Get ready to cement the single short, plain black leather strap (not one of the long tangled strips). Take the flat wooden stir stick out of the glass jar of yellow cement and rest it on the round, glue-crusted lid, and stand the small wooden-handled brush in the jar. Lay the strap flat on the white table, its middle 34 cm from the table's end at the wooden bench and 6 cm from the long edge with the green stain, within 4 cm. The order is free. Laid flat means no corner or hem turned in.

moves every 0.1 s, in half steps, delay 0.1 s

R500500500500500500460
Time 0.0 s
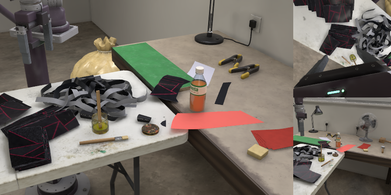C529 R412619525500600500535500594110e415530583

R501504504497494504460
R504510511493486507460
R508516515488476510500
R509518518484470514460
R511520520483468516470
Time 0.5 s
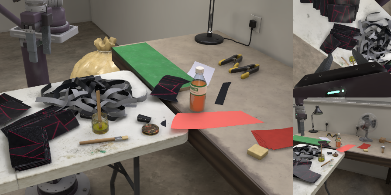C529 R413621527495600494523507597070e416528586

R513520520483468516500
R515520519483468516500
R513520518483468516500
R514520516483468516500
R516520515483466516500
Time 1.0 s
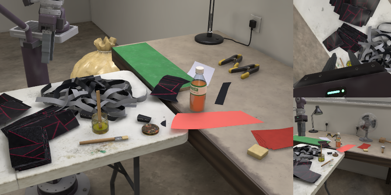C529 R416626532486596476493523597044e423524596

R518522515481466517500
R518522513481468515500
R519520511483468516500
R519518509483466516500
R521518509483466516500
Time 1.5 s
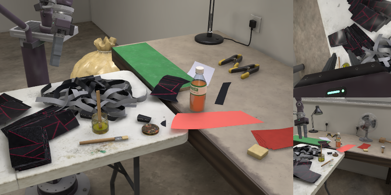C529 R420632535482589457462534586044e438526605

R523518508481466515500
R521518505481468515500
R521518505483468518500
R524520504483468518500
R526520502483466516500e565582526
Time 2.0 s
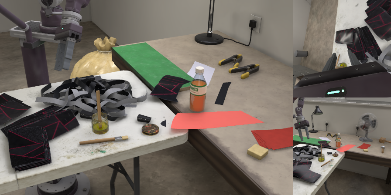C529 R425636536485579441436538567044e462543616

R528520500483466516500e543562513
R529520498483466516500e523540497
R531520497481468515500e520538491
R531520493481468515500e522548491
R536522491483466516500e529564496
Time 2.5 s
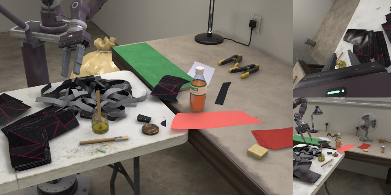C529 R433641536495566425414535536044e473558618

R536522489485466516500e531578499
R536524489483468516500e530586503
R536522489483466516500e526590504
R533522493483466516500e520590503
R533522497483466516500
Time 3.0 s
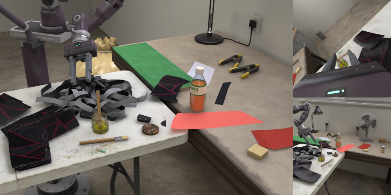C529 R442647533510555417403524505044e480578619

R531522499483466516500
R529520498483466516500
R527516498481468515500
R526514500484468514500
R522512503486470512500
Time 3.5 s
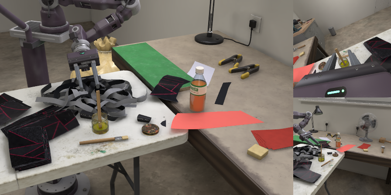C529 R450652533527545415404509474044e482601619

R516508504488476510500
R510504503491484507500
R506504499
hold
R500502498500500500500
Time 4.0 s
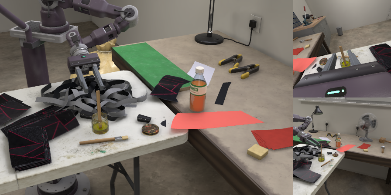C529 R453654533538540417409500459044e481613618

hold
hold
R503502496
R509512481
R518524464
R521528459
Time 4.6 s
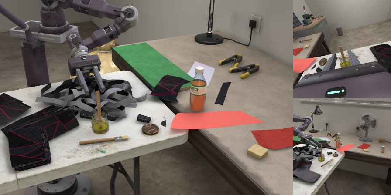C529 R454655531538540417409500459044e480613618

R518524464
R509512479
hold
hold
R502500500500498500460
R502500500500498500460
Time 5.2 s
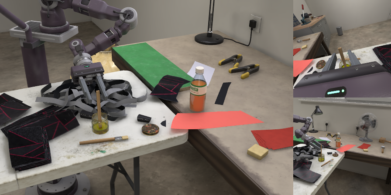C529 R457659525538540417409500459044e480614615

R500500500500500500460
hold
R500500500500500500470
hold
hold
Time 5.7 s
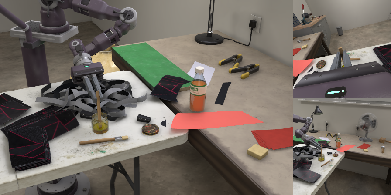C529 R457659525538540417409500458011e480615615

hold
hold
hold
hold
hold
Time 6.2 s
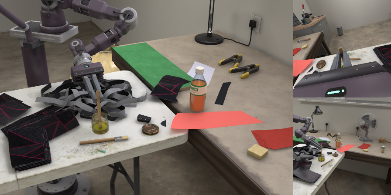C529 R457659525538540417409500458011e480615615

R500470500
R500436500
R500408500502502498500e511406494
R502404498507506497500e508386499
R509434497515512492500
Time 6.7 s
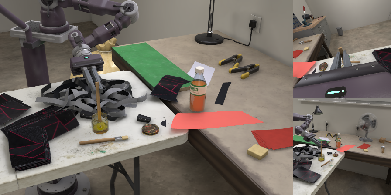C529 R457648525538541417409500459011e481605614

R513474496522520489500
R517500495526524488500
R517506495528524488500
R519508497528524486500
R518510499528524486500
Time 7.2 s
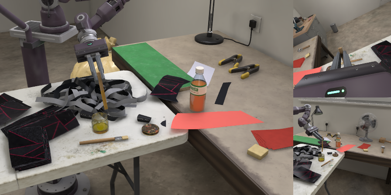C529 R460641524529554421404515476011e480579618

R518514499530524486500
R516516498530524488500
R516516498528524488500
R518518499528524486500
R518518499528524486500
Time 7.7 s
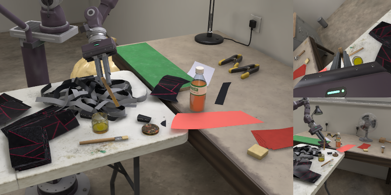C529 R465644523520570431404529502011e474562615

R520518499530524486500
R520520501530522486500
R518522501528522486500
R518524501528522486500
R520526499528524486500
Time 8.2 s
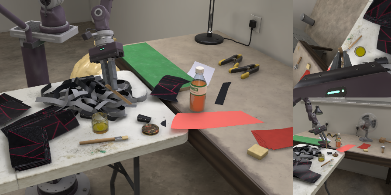C529 R470650523516583447412536530011e463549603

R520526499530524486500
R520528501530524486500
R522528501528522486500
R522530501528522486500
R522532501529524484500
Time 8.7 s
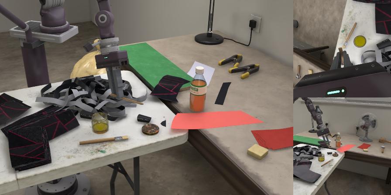C529 R475656523517592466425534557011e446547582

R524532502529524484500
R524536502531524484500
R524538502530522486500
R524538502528522486500
R524538502528524486500
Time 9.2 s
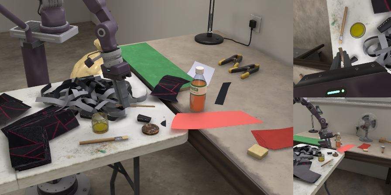C529 R480664523522596484442526577011e433558565

R522540499528524486500
R522540499528524486500
R522540499526522486500
R522538499524522488500
R516532498520518491500
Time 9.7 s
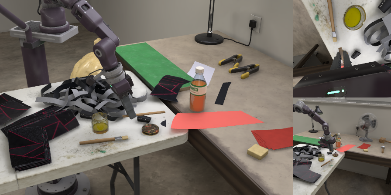C529 R486675523533594504464508593011e428575555

R512520500513512492500
R506510499
R502504500502502498500
hold
hold
